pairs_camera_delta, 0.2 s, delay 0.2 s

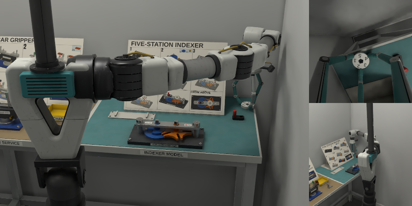R 398 3 1723, 2 90 43, -84 25 -48, 49, tips 0 -29 199, 27 16 199, -27 16 199. Base. Camera 766, -2 -90 -43

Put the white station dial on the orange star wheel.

position x=-41 y=-8 z=-93 rotation rx=+0.6 ry=+5.7 rz=+2.6 grip=-14 thumb thumb_x=+0 thumb_y=+11 thumb_z=-2 index index_x=-14 index_y=-8 index_z=-4 middle middle_x=+14 middle_y=-9 middle_z=-3 | base forward=+0 left=+0 turn_left=+0.0
